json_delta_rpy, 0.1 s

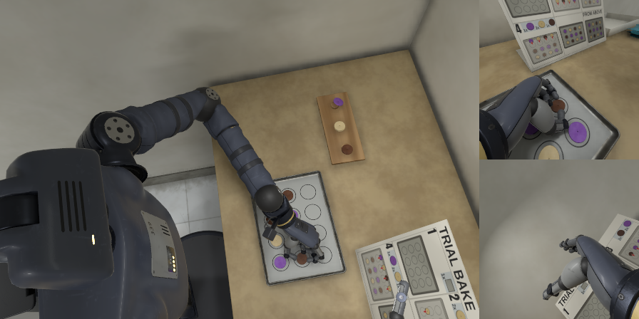R 556 -246 370, 81 56 17, 55 -83 11, 96, tips 15 -12 123, 21 106 124, 4 106 125, -13 107 122, -28 104 102. L 396 -64 5, -25 -51 -82, -89 45 0, 14, tips 17 -25 107, 17 -65 108, 6 -43 70, -10 -41 62, -21 -39 56. Camera 320 -185 1091, -1 40 -92, 95 -27 -12

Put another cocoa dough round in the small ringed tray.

{"left": {"grip": 0.17, "thumb": {"thumb_x": 1.0, "thumb_y": 1.9, "thumb_z": 0.0}, "index": {"index_x": 0.0, "index_y": -3.1, "index_z": 0.1}}}
